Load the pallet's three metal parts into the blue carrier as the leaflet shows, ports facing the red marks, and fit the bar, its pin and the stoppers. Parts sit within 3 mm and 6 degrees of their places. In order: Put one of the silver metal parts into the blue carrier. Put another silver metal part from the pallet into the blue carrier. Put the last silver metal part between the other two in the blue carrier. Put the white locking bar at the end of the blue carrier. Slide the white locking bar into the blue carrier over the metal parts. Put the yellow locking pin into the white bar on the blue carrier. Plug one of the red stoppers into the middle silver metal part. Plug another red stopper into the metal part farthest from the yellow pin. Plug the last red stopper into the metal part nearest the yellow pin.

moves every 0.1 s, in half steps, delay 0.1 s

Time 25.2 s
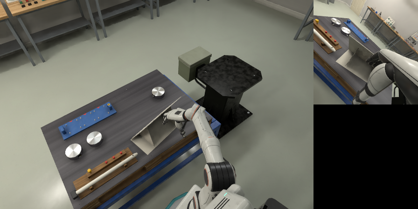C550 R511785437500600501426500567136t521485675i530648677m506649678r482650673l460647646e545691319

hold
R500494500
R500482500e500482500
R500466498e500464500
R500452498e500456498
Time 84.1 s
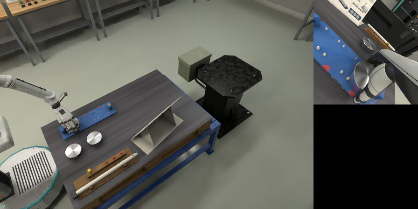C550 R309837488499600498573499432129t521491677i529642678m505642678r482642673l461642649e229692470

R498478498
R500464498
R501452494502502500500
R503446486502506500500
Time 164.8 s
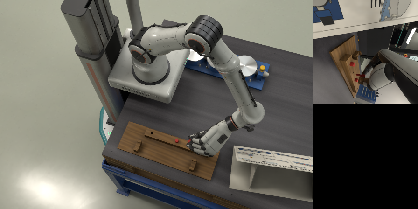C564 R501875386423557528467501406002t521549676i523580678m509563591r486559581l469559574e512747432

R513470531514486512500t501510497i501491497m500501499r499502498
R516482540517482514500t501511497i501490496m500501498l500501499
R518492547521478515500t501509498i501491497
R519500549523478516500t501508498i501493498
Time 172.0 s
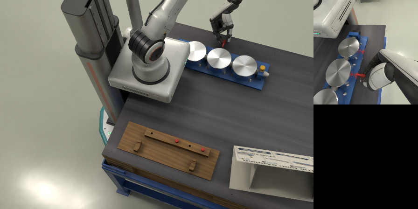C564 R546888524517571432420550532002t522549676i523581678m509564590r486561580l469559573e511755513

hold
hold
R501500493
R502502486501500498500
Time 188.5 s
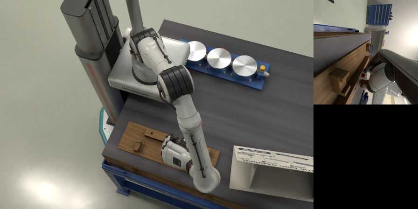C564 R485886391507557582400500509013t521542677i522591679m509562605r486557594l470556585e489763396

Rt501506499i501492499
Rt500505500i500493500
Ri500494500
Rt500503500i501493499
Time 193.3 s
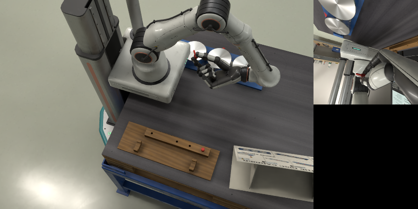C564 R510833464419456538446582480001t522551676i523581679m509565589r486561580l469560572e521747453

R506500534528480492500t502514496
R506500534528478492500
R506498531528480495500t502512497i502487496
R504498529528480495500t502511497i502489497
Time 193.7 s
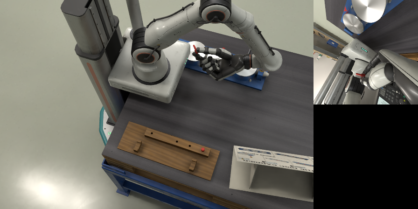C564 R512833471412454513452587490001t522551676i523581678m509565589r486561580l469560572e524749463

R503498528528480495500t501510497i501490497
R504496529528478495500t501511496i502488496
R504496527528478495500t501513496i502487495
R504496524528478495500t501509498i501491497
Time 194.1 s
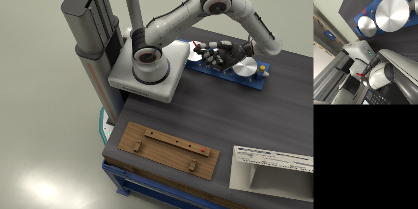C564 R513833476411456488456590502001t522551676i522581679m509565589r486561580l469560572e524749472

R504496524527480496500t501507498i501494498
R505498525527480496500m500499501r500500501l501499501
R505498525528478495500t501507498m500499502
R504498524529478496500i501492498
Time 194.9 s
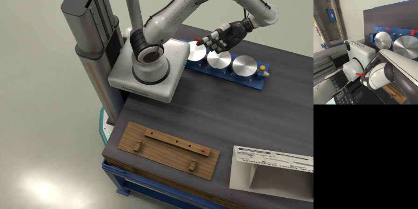C564 R516834485422477442455586526001t522551676i522582679m509563591r486561581l469559573e518746487

R504504527528478497500t501509498i501490497l500500499
R503506528528478497500t502510497i502489497
R503506528527478499500t501512497i502488496
R503508531528476500500t501513496i502487496r500501499
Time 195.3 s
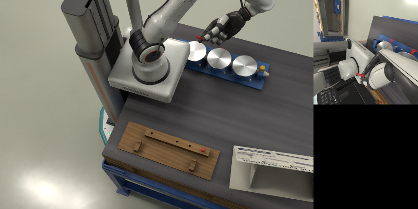C564 R518836491434492425451580535000t522551677i522582679m509563590r485561580l469559573e514745492

R503512531530476499500t501514496i502485495m500501499
R500514534528478500500l501501500
R499514533526478500500
R499508520516488500500
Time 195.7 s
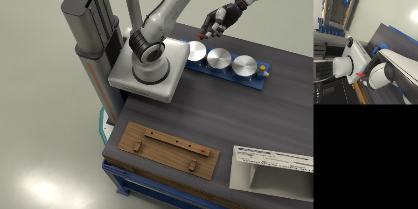C564 R520840498449509414443571541000t522551677i522581679m509564589r485561579l469559572e510744497

hold
R500498497501500498500
Rt502510497i502490497
R499500502503500500500t501506498i501493498
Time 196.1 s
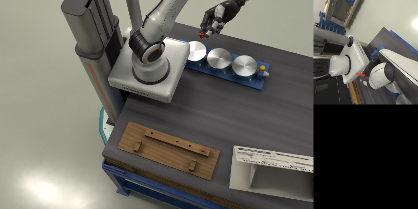C564 R520842500454515412440568543000t522551677i522581679m509564589r485561579l469560572e509744499

R498508514513490500500m500499501r500500501l501499501
R497518531523480501500m500499502r500499501
R495522543527476502500t501508498
R495524543528476500500t501509497i501491497
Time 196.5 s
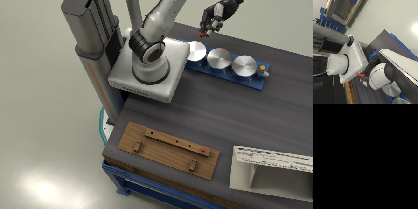C564 R521844504461523411437564544001t522550676i522582679m509564590r486561580l469559573e507743501

R494528542528476500500t501511497i502489497m500500499r500501499
R493530543530476502500t501512497i502488496
R493532546530476502500t501513496i502487495l500501499
R493532546530478502500t501514496i502485495
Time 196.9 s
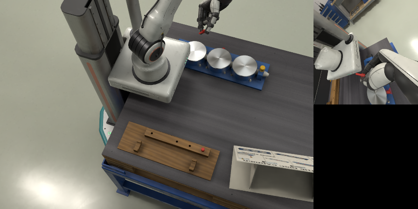C564 R521851514478541411428554543000t522551676i523582679m510563590r486561580l469559573e504744505

R492534548530478502500
R493536549533478501500t502514496
R492538550533478501500m500501499
R492538548530478499500
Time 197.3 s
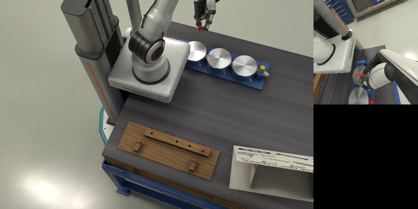C564 R520860526492559420419543540000t522551676i522581679m510563590r486561580l469560572e500744509

R493544543527480499500
R493550536524484499500
R497558526518490500500
R497558516513494500500
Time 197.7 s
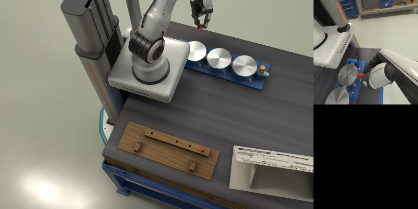C564 R519871536503573432413536535000t522551676i522581679m510564589r486561580l469560572e499746513

R497558503
R496550492506498499500
R496538486
R495528488503500500500
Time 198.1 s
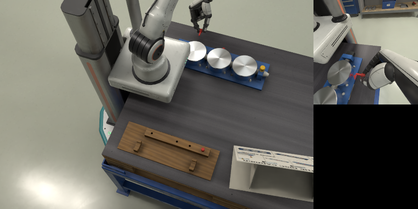C564 R518883538505576436412534533000t522551676i522581679m510564589r486561580l469560572e501751517

R495516488
R495508488t501512497i502487496
R496502492t501510497i502489496r500500499
Rt500506498i501493498
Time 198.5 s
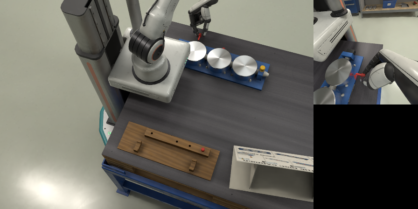C564 R517888535505577436412534534001t522551677i522582679m510564589r486561580l469560572e502752517

Rt501506498m500499501r499500500l501499501
Rr500500501
Rm500499502
hold
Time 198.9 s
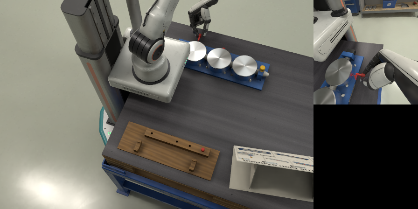C564 R517888535505577436412534534001t522551676i522582679m510564590r485561580l469559573e502751517

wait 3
R500498497r499499501l501500501
hold
R500500497
hold
hold
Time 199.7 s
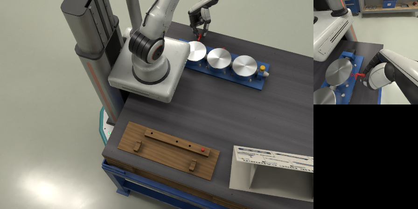C564 R517888535505577436412534534001t522551676i522582679m510563591r485560582l469559574e502751517

R501500493501502498500
R504500485501506498500
R504500483503506500500
R504502483503506500500
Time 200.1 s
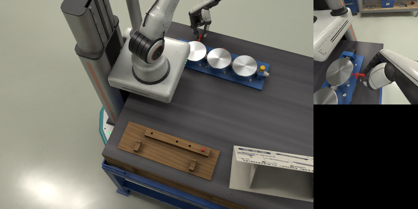C564 R518888533504577437413534536001t522551676i522582679m510563591r485560582l469559574e503751516

R502500486
R497500487
R496498489
R496498492
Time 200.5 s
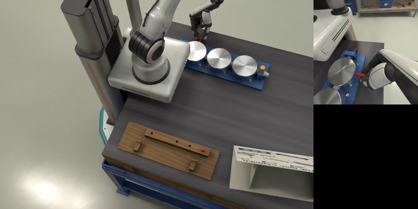C564 R518889531503578437414534538001t522551676i522582679m510563591r485560582l469559574e503750514

hold
hold
hold
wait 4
R495498488
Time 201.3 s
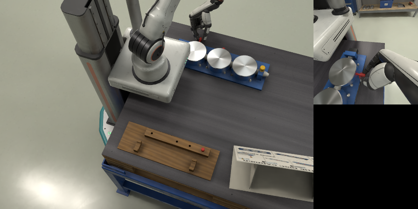C564 R518889530503578437414534538001t522551676i522582679m510563591r485560582l469559574e503749514

R491498477
R489500473
R491500477
R493498486
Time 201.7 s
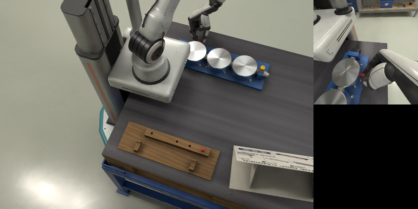C564 R516889526503578438414534538001t522551676i522582679m510563591r485560582l469559574e503748512

R497498495
R498500496500500500500t500508498i501491497r500500499
Rt501509498i502489497m499500499r500501499l500500499
Rt500507498i501492498m500500499
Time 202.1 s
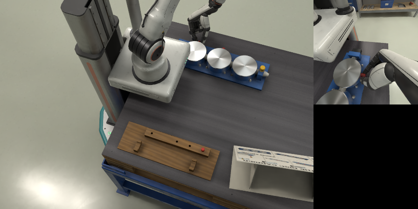C564 R516889525503578438414534539000t521551676i522582679m510563591r485560581l469559574e502747511

Rt500502499i500497499r499500500
Rt500499500i500501500m500500501r500499501l501500501
Rt501499500i500502500m500500501
Rt501498500i500502500
R498498499t501497500i500503500
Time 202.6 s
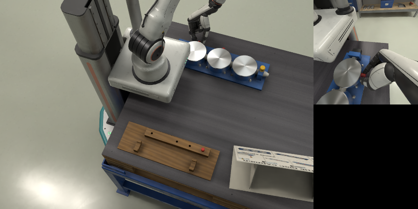C564 R516889525503578438414534538003t521549677i522583679m510563591r485560582l469558574e503747511

Rt500494500i499507500m500499502r500500502l500499502
Rt500494500i499507499m500499507r500497504l500500504
Rm499500506r501496505l500500505
Rm499500504r500497505l500500504
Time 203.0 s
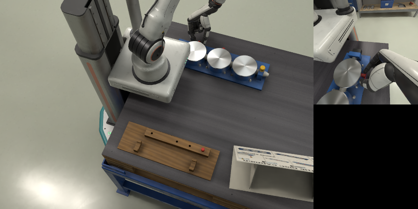C564 R516889525503578438414534538011t522543676i522589678m510562596r486558585l469558577e502747511

Rm499500503r500498504
Rm500500503r500500503l500500502
Rm500500503r500500503l501500502
Ri499501500m500500503l501500502
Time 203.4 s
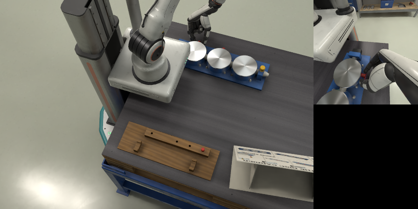C564 R516889525503578438414534538013t522542676i522591678m509562600r486556590l468558581e502747511

Rm500500503r500501502
Rt500496500i499505500m500500503r500501502l500499501
Ri499506500m500500503r500501502l500499501
Ri499506501m500500503
Ri499506501l501499501
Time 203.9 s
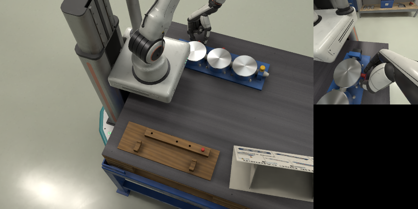C564 R516889525503578438414534538017t522539676i522593677m509562604r486557593l469557583e502747511

Rt500499500
Ri499506501l501499501
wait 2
R502500507t500501500i500502500
R506496515t500506499i500496499m500500498r500501498l500500499
R507484519t501511498i501491498m500499495r500500496l500500496
